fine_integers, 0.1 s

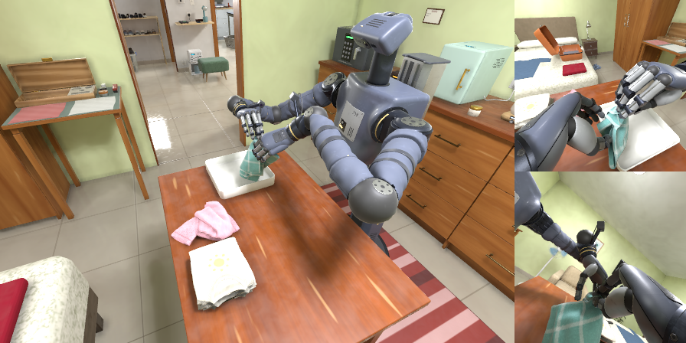R 460 -14 242, -14 77 -62, -11 61 78, 0, tips 15 40 124, 22 51 126, 6 49 126, -13 47 122, -28 48 109. L 451 34 210, 10 -56 -82, -98 -18 0, 33, tips 15 -23 124, 21 -71 125, 4 -71 125, -12 -71 121, -28 -73 109. Base. Camera 635 767 679, -17 -78 -60, -98 21 0
45973,-1429,24182,2483,-27462,-13294,0,1547,3973,12377,2169,5135,12599,643,4905,12604,-1272,4655,12184,-2806,4846,10926,45139,3353,21031,20613,-17195,6419,3324,1502,-2282,12426,2122,-7068,12532,379,-7143,12494,-1225,-7115,12142,-2791,-7347,10925,0,0,0

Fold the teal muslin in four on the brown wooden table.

45970,-1415,24192,2487,-27462,-13299,0,1975,7416,10545,1870,2862,11500,479,3702,11910,-1270,4642,12179,-2798,4842,10926,45148,3255,20745,20580,-17219,6404,2629,1503,-2682,12426,2122,-6568,12532,379,-6743,12494,-1225,-6615,12142,-2791,-6848,10925,2,0,1
